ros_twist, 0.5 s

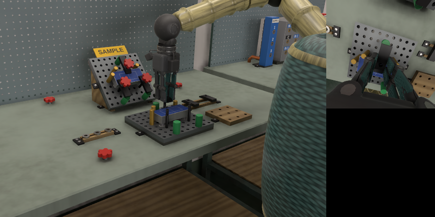R 596 80 111, -1 0 -100, -1 -100 0, 26. Base. Camera -259 804 489, 71 -60 -36, -63 -77 3

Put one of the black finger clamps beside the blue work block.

twist: {linear: {x: 0.001, y: 0.002, z: -0.023}, angular: {x: 0.00, y: 0.00, z: 0.00}}
gripper: {position: 0.000}
cmd_vel: {linear: {x: 0.000, y: 0.000}, angular: {z: 0.000}}
